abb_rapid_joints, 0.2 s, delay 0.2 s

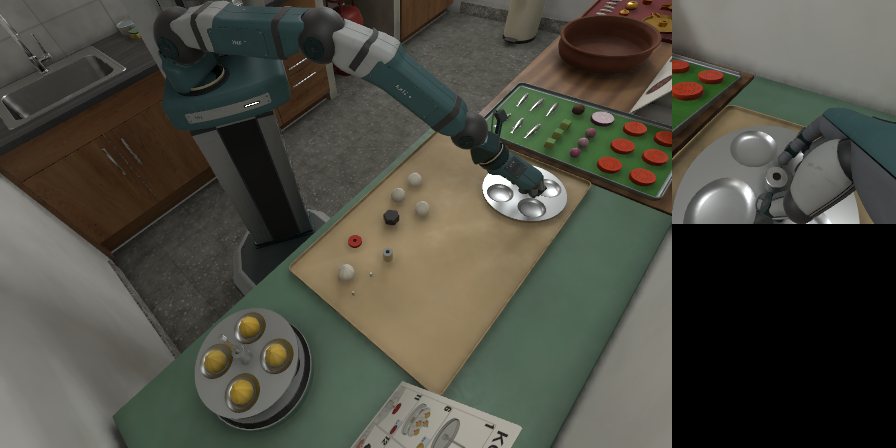R joints -58 83 45 7 42, 453 694 30, -21 42 -88, 90 44 -1, 24, tips 15 20 125, 15 73 125, 6 43 74. Torso joints 731. Camera 931 201 705, -61 3 -79, 23 96 -14
MoveAbsJ [-58.0,83.0,45.5,6.5,41.8], vmax, fine, tool0;
g_MoveTo 23.8;
Set_thumb [15.4,19.6,124.7];
Set_index [15.4,73.5,125.2];
Set_middle [6.2,43.3,74.4];
Set_torso [731.1];

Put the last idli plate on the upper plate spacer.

MoveAbsJ [-58.0,82.9,45.6,6.5,41.8], vmax, fine, tool0;
g_MoveTo 11.4;
Set_thumb [15.5,29.2,124.7];
Set_index [15.5,66.4,125.2];
Set_middle [6.2,43.4,74.6];
